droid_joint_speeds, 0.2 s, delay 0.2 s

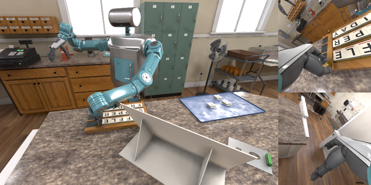R joints 68 73 -29 125 76 -97 42, 421 -342 314, 0 0 -100, 100 0 0, 96, tips 15 -12 123, 21 106 124, 4 106 125. L joints 66 17 -39 41 79 -95 -92, 556 180 57, 0 -1 -100, 25 97 0, 12, tips 17 -28 124, 16 -64 125, 7 -45 63. Torso joints 369. Base. Camera 864 675 542, -72 -51 -48, -57 82 -1

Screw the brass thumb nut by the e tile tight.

[0.00, 0.00, 0.00, 0.00, 0.00, 0.00, 0.00, 0.00, 0.000, 0.000, 0.000, 0.000, 0.000, 0.000, 0.000, 0.000, 0.000, 0.00, 0.00, 0.00, 0.01, 0.00, 0.00, 0.00, 0.78, -0.009, 0.023, 0.000, -0.003, -0.029, 0.000, 0.000, 0.006, 0.024, 0.000, 0.000, 0.000, 0.00]
